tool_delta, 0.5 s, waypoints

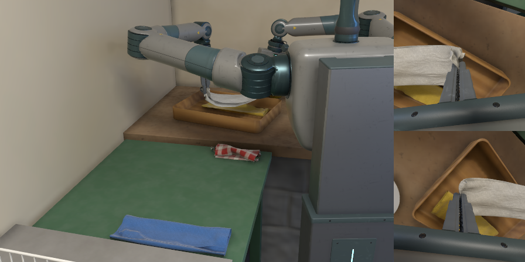R 272 523 1661, -22 97 -3, -97 -23 -12, 3. L 19 523 1643, 5 100 1, -99 5 -14, 3. Base. Camera 694, -2 39 92, 100 4 0

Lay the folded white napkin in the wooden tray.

R500501500500500500502 L500500500500500500497 B500500490
